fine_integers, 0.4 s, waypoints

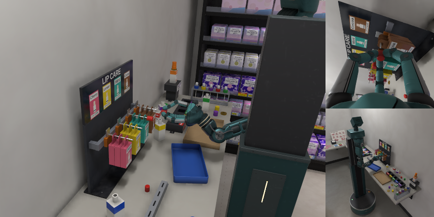R -40 435 230, -12 99 2, -26 -1 -97, 14, tips 0 -13 152, 15 9 152, -13 8 152. Base. Camera -1041 178 708, 88 24 -41, 28 -96 5
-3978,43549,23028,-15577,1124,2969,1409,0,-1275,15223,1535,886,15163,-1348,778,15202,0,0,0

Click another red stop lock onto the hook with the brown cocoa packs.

-3922,43765,23070,-15572,1127,2970,0,0,-803,15002,770,478,14812,-521,513,14886,26,0,-6
